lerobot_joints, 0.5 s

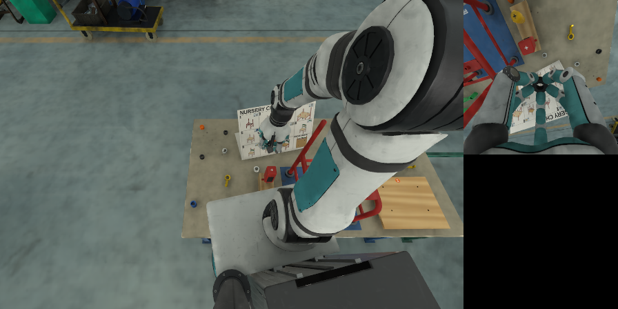R joints 11 1 144 1 35 -18, 366 -58 365, 0 1 -100, 99 11 1, 22, tips 0 -21 144, 18 -6 143, 10 14 143, -11 15 143, -19 -7 143. Torso joints 806. Base. Head -12 62. Camera 4 173 1033, 46 -10 -88, -21 -98 0
{"j1.pos": 11.4, "j2.pos": 1.1, "j3.pos": 143.7, "j4.pos": 1.0, "j5.pos": 35.0, "j6.pos": -18.4, "grip.pos": 14, "thumb_x.pos": 0.0, "thumb_y.pos": -20.5, "thumb_z.pos": 144.1, "index_x.pos": 18.0, "index_y.pos": -6.1, "index_z.pos": 143.2, "middle_x.pos": 10.5, "middle_y.pos": 14.2, "middle_z.pos": 143.0, "ring_x.pos": -11.0, "ring_y.pos": 15.2, "ring_z.pos": 143.1, "little_x.pos": -19.0, "little_y.pos": -6.5, "little_z.pos": 143.4, "t1.pos": 805.6, "forward.pos": 0.0, "left.pos": 0.0, "turn_left.pos": 0.0, "pan.pos": -12.1, "tilt.pos": 62.0}

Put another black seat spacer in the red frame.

{"j1.pos": 29.2, "j2.pos": -12.1, "j3.pos": 142.2, "j4.pos": 0.1, "j5.pos": 49.9, "j6.pos": -35.5, "grip.pos": 5, "thumb_x.pos": 0.0, "thumb_y.pos": -16.4, "thumb_z.pos": 142.1, "index_x.pos": 11.7, "index_y.pos": -3.3, "index_z.pos": 139.7, "middle_x.pos": 5.4, "middle_y.pos": 7.4, "middle_z.pos": 138.3, "ring_x.pos": -7.9, "ring_y.pos": 11.1, "ring_z.pos": 140.3, "little_x.pos": -11.7, "little_y.pos": -3.5, "little_z.pos": 139.8, "t1.pos": 805.6, "forward.pos": 0.0, "left.pos": 0.0, "turn_left.pos": 0.0, "pan.pos": -11.9, "tilt.pos": 62.0}
